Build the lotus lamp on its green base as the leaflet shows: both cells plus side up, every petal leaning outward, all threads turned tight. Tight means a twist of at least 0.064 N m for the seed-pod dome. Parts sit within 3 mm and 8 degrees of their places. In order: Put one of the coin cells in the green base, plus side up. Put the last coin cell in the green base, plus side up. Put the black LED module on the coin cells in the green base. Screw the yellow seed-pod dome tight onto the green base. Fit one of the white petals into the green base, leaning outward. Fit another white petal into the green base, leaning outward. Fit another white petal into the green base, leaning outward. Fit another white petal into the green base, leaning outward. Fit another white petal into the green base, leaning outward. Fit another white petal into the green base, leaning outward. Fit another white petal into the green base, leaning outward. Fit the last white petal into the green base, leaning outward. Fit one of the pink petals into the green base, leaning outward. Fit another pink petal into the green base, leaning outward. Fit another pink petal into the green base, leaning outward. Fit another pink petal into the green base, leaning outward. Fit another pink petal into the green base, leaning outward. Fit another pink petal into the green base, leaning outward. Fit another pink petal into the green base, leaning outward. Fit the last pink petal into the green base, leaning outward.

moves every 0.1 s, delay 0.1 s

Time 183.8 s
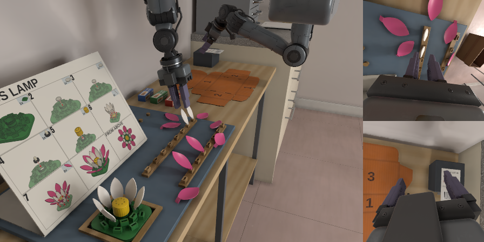C528 R526603641452579539520467592094e621594576 L500612478523597490589475461023e483481443

L503513499
L503514498
L503512499500500500477
L502507499
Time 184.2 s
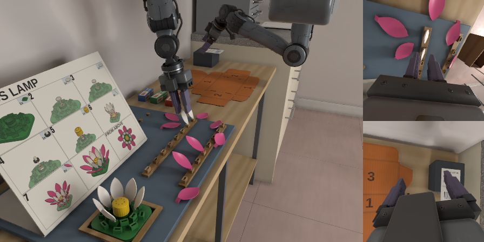C528 R526603641452579539520467592094e621594576 L501617477523597490589475461023e481485444

hold
hold
hold
L500500500
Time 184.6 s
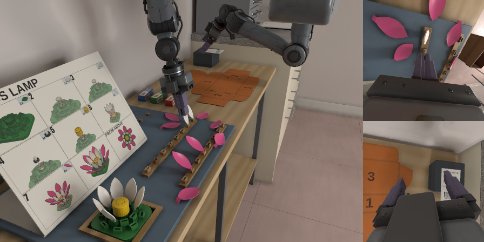C528 R526603641452579539520467592094e621594576 L501618477523597490589475461003e481486445

hold
L500496500
L500492500
L500490500
L500489499500499500500
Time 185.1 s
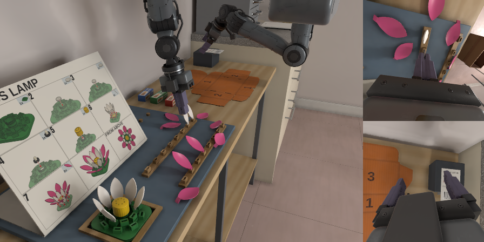C528 R526603641452579539520467592094e621594576 L501616477523597490589475461002e481485444

L499489496500496500500
L498490490500491500500
L496491478499482500500
L494493467499473500500
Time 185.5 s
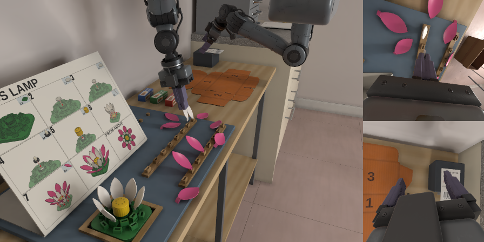C528 R526603641452579539520467592094e621594576 L501611475523597492591476467002e484482439

L491495460500467500500
L490496458500464500500e539505438
L489497459500463500500e537495456
L488498458499463500500e533488470
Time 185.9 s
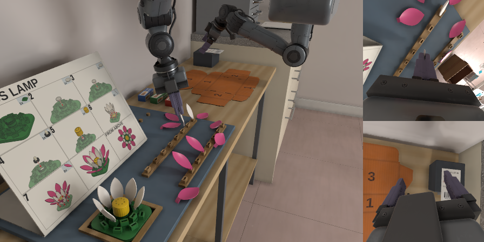C528 R526603641452579539520467592094e621594575 L497609459525597503596475512002e498483413

L486497455499462500500e531484478
L486496452500460500500e530481484
L487495449500459500500
L488493448500459500500
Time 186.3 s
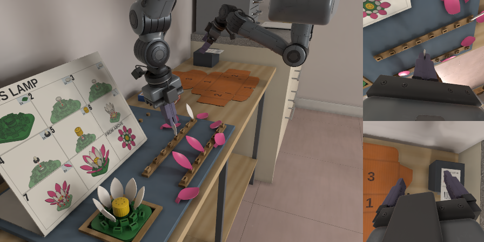C528 R526603641452579539520467592094e621594575 L491607440519597517573475564002e512476402

L488491448499459500500
L489489448499460500500
L491488448500460500500
L492488447500460500500
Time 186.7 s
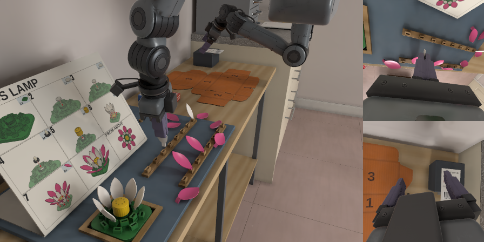C528 R526603641452579539520467592094e621594576 L486603417506597524522475594002e523470398

L492489447500460500500
L492489447499460500500
L492492447499460500500
L492497448500460500500
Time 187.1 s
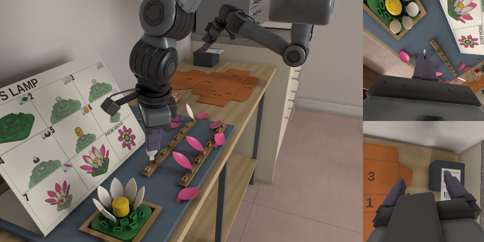C528 R526603641452579539520467592094e621594576 L483599397492597524470475592002e533468395

L492506455500462500500
L491517465500468500500
L491526476500475500500
L492530486499482500500
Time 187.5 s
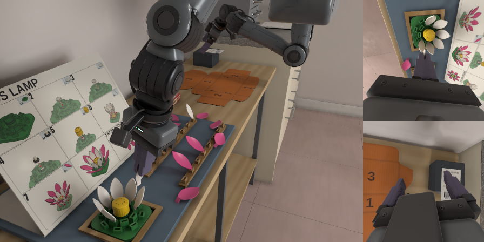C528 R526603641452579539520467592094e621594576 L479599375481597516424475560002e537474390

L494528493499489500500
L497520498499495500500
L499511499500498500500
hold
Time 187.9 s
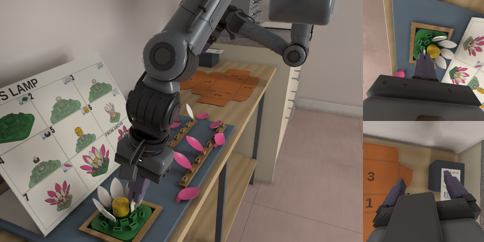C528 R526603641452579539520467592094e621594576 L476612370478597510412476541002e534484387

hold
hold
hold
L500501500
L500502500499500500500
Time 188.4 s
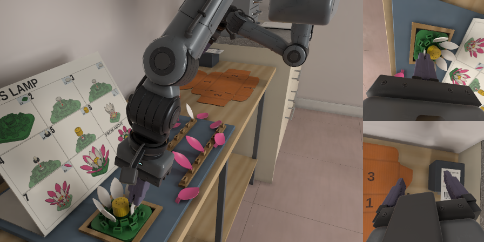C528 R526603641452579539520467592094e621594576 L476613370478597511412475540002e533485387

L500503500
L500504501
L500505500
L500505500
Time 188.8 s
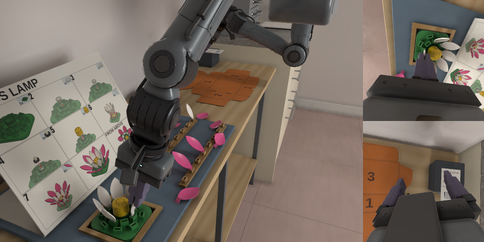C528 R526603641452579539520467592094e621594576 L476614370478597510412476540002e533485387

L500505500
L500504500
hold
L500501500
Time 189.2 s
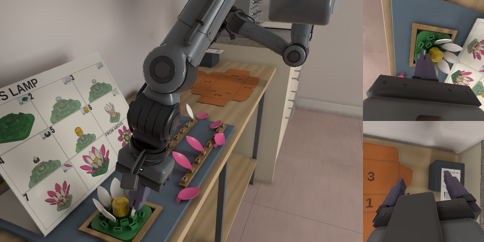C528 R526603641452579539520467592094e621594576 L476616370478597510412476540002e532487387

hold
hold
L500501500500500500521
hold
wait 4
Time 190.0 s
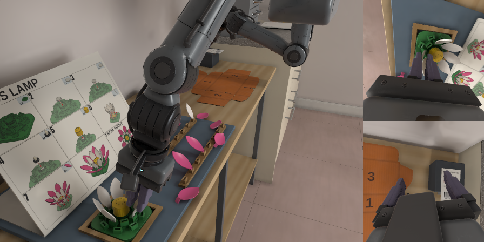C528 R526603641452579539520467592094e621594576 L476617370478597510412476540020e532487387

L501496500
L503488499
L504482501500500499500
L505483507500499497500
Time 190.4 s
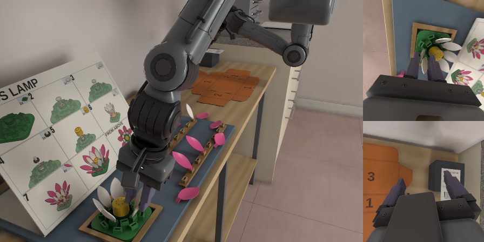C528 R526603641452579539520467592094e621594576 L477614370478597510412476540023e533485387

L505486519501499495500
L508488532501499492500
L510491542501499491500
L511494549501499491500
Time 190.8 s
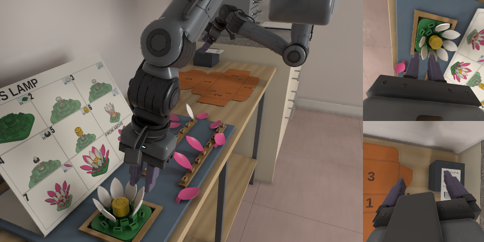C528 R526603641452579539520467592094e621594576 L479608377485598510410482539023e535479389

L512498553502499491500
L512501553503500492500
L513503553503500492500
L513504554503499493500
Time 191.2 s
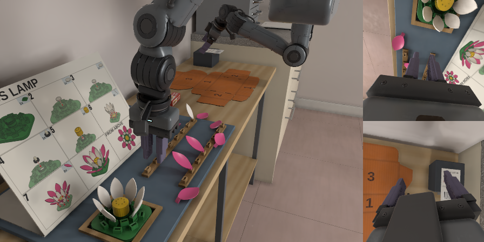C528 R526603641452579539520467592094e621594576 L484606400497599513408493538023e533477390

L513505553503499493500
L512505553503500493500
L512505553503500493500
L512505554503499493500
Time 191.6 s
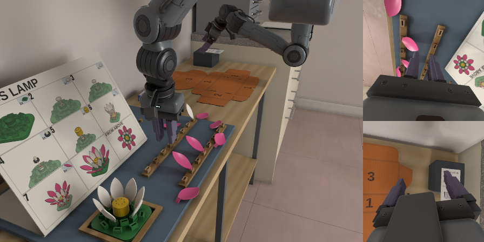C528 R526603641452579539520467592094e621594576 L490608423508598517407501537023e528482390

L512504554504499493500
L511503554504500493500
L511501554504500492500
L511500554505500491500
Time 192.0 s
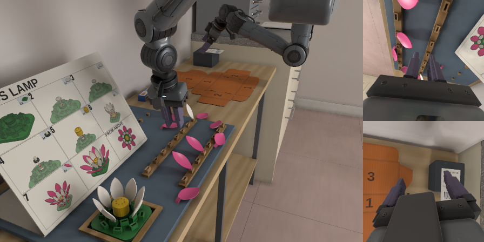C528 R526603641452579539520467592094e621594576 L495610444516596521407508536023e521495390

L512500554505501491500
L512501554504501492500
L512502551503500493500
L511502546503500494500e483542520
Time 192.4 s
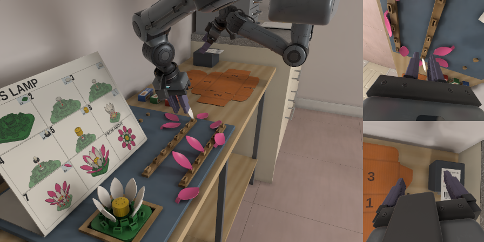C528 R526603641452579539520467592094e621594576 L500610471530591528409518538023e513515394

L510503537503501495500e485530519
L506503526502501496500e489521515
L504501515e495515509
L502500506e499506503
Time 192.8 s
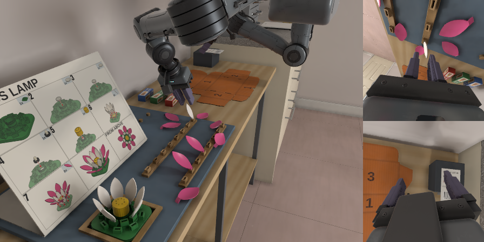C528 R526603641452579539520467592094e621594576 L504611487537587531411524539023e506530401

hold
hold
hold
L501507499
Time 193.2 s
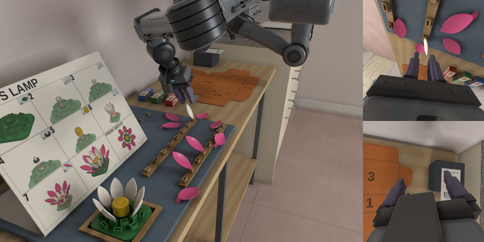C528 R526603641452579539520467592094e621594576 L505611489538587531411524539023e506531402

L503514499
L504515498500501500500
L503512499500501500477
L501507499
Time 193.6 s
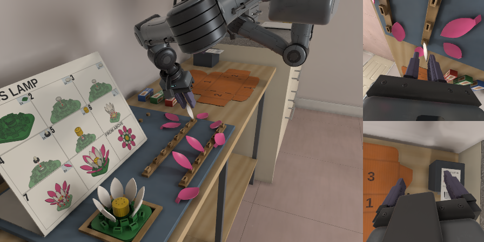C528 R526603641452579539520467592094e621594576 L506616488538587531412524540023e506533403

hold
hold
L500500500
hold
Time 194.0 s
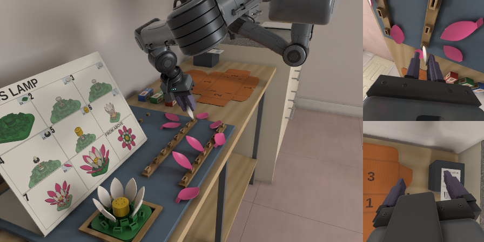C528 R526603641452579539520467592094e621594576 L506618488538587531412525540021e507534403

hold
hold
hold
L501496500
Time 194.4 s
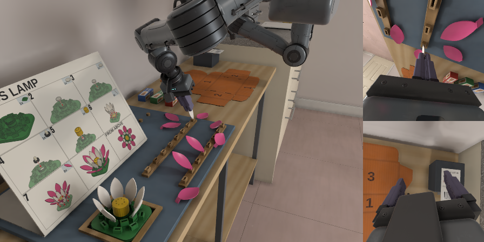C528 R526603641452579539520467592094e621594576 L506618488538587531412524540002e507534403

L500492500
L500490500
L500489499
L499489496501498500500
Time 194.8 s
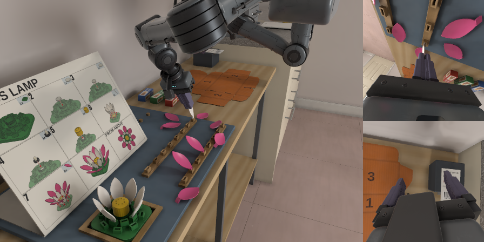C528 R526603641452579539520467592094e621594576 L506615488538587530412525540002e507533402

L497490490501496500500
L495492479500492500500
L492494468500487500500
L488494458500482500500
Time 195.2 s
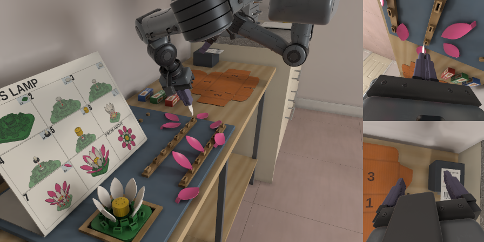C528 R526603641452579539520467592094e621594575 L505611483536587533409524534002e509524397

L486493452500478499500
L484493450500475500500
L482493449501473500500e527443494
L482493450501471500500e527456497
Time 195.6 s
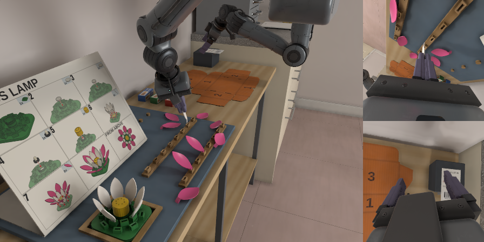C528 R526603641452579539520467592094e621594575 L500608466526587541404525509002e519497390

L482493450500470501500e526465498
L482493449500471501500
L482493448500471500500
L482494448500472500500
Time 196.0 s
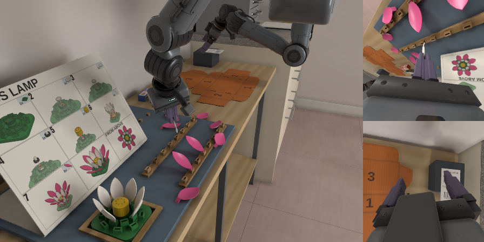C528 R526603641452579539520467592094e621594575 L492605444505587549409524466002e531481389

L483493448500473500500
L484493448500474500500
L484494447500475500500
L485495446500476500500
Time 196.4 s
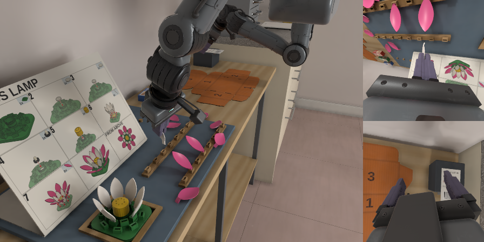C528 R526603641452579539520467592094e621594575 L484601418483587546434525429002e539476388

L485495445499476500500
L486496446499476500500
L486498446500476500500
L486501445500474501500
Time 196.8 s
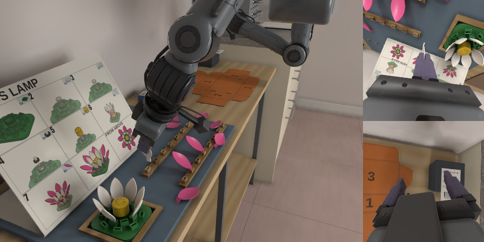C528 R526603641452579539520467592094e621594575 L477599394468587537465525410002e545477386

L486504446499472501500
L489510453499472500500
L491516463500472500500
L493523477500474500500
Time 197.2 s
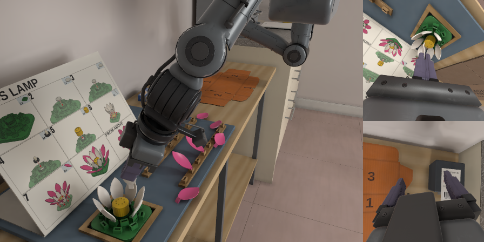C528 R526603641452579539520467592094e621594575 L472600373456587523498525403002e548483384

L496526489499478500500
L498521497499487500500
L499514500500495500500
L500507500
